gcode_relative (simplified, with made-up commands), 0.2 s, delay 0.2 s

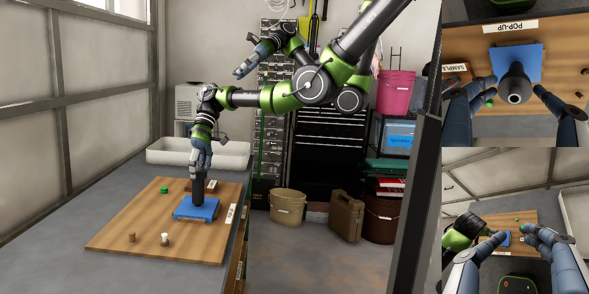R 508 -232 1247, 70 21 -68, 11 -98 -19, 27, tips 0 -23 145, 12 21 146, -12 21 146. L 596 3 949, 8 -4 -100, 18 98 -3, 59, tips 0 39 146, 12 -37 146, -12 -38 146. Base. Camera 381 1000 1295, 14 -96 -25, -99 -15 3

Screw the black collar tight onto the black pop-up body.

T1 G91 G1 X0.1 Y-0.3 Z-0.1 A0.0 B0.0 C0.0 S27.8
T2 G91 G1 X-0.2 Y-0.7 Z0.1 A-1.5 B1.2 C21.9 S60.0
